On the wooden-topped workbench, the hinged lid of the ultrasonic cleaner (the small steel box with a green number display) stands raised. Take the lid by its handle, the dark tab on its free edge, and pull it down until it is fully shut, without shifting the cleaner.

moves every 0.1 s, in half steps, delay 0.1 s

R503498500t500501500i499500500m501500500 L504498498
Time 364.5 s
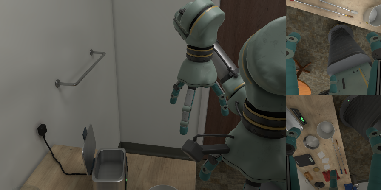C528 R533592397500600500554500416142t500418647i571541647m429541647e541551464 L537585319500600500445500584142t500582647i571459647m429459647e586543271

R494500505499498502500t500509500i492496500m508496500
R475502514498496503500t500512500i490494500m510494500
R450508528495490504500t500511500i491494500m509494500 L504498501
R426512540492486504500t500508499i491495499m509495499
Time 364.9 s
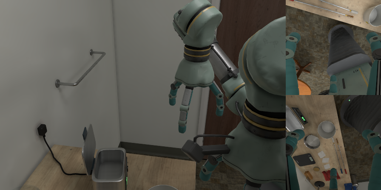C528 R529593399499600499556499417125t500429647i561535647m439535647e540554466 L537585318500600500445500584142t500582647i571459647m429459647e586543271

R408516552491482506500t500506500i491495500m509495500
R396520558490480507500t500505500i491495500m509495500
R388522562490478507500t500506500i490494500m510494500
R383524563489476509500t500507500i490494500m510494500
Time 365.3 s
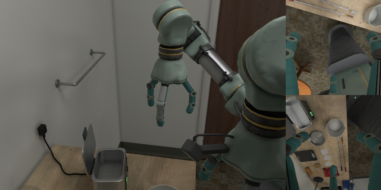C528 R511597408497600492565495424104t500437647i551529647m449529647e539565472 L537586319500600500445500584142t500582647i571459647m429459647e586543271

R383524563487476511500t500508500i490494500m510494500e486560519
R383526563486474512500t500508500i490494500m510494500e485554514
R383528563486472512500t500508500i490494500m510494500e483550510
R381530565486470512500t500508500i490494500m510494500e480542503
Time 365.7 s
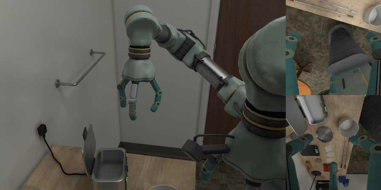C528 R488602420494598481578493437077t500448647i538522647m462522647e537575475 L537585319500600500445500584142t500582647i571459647m429459647e587543271

R383532563485466514500t500508500i489494500m511494500e480532498
R384536562482464514500t500511500i489494500m511494500e476526492
R390538556481462516500t500512500i495497500m505497500 L504498498
R398538552478460516500t500512500i495497500m505497500
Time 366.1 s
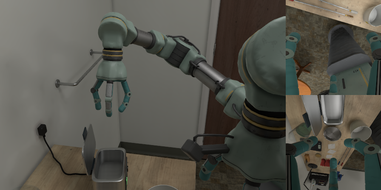C528 R471608428492595471588493453054t500458647i528516647m472516647e533580475 L537585319500600500445500584142t500582647i571459647m429459647e587543271

R414538544478460516500t500512500
R428538534478460516500t500503499i494496498m506496498
R446534523480462518500t500510497i484491494m516491494
R463532513481464516500t500503499i497498499m503498499
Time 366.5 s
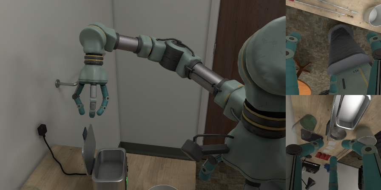C528 R457615435493590457597496476038t500468646i521512645m479512645e528581471 L537586319500600500445500584142t500582647i571459647m429459647e587543271

R481526506483468513500t500511497i491495496m509495496
R492522501486474509500t500500502i508505503m492505503
R500512500491482509500
hold
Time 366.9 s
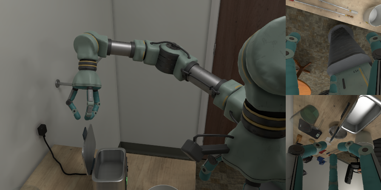C528 R453620435496585448600501494037t500473647i522513646m478513646e526582469 L537585319500600500445500584142t500582647i571459647m429459647e587543271

R506498499
R506498499500500500500
hold
hold
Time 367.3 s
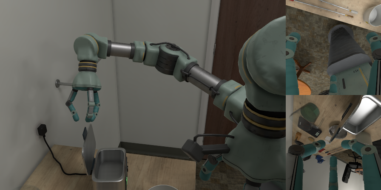C528 R453620435496585447600502494040t500472647i524514646m476514646e526583470 L537585319500600500445500584142t500582647i571459647m429459647e587543271

hold
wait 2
R511494498
hold
R511494498
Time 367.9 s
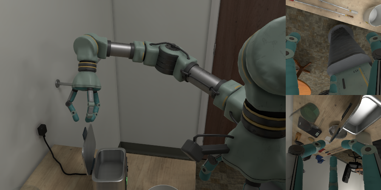C528 R453620435496585448600502494040t500472647i524514646m476514646e526583470 L537585319500600500445500584142t500582647i571459647m429459647e587543271

hold
hold
hold
R502510497
R500522493500500497500
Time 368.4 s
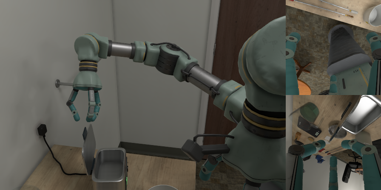C528 R454619435496585448600502494040t500472647i524514646m476514646e526583470 L537585319500600500445500584142t500582647i571459647m429459647e587543271

R500532490
R503534490t500505500i497498500m503498500
R504534491t500506500i496498500m504497500
R507532490t500506500i496497500
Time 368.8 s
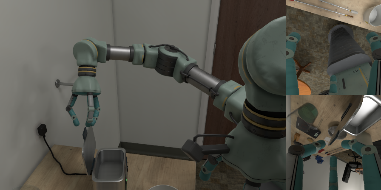C528 R453626433497585447600500494035t500475647i522513647m478513647e525585470 L537586318500600500445500584142t500582647i571459647m429459647e587543271

R506526492t500506500i496497500m504497500
R507518493t500506500i496497500m504498500
R506510495t500506500i496498500m504498500
R505504496t500506500i496498500m504498500
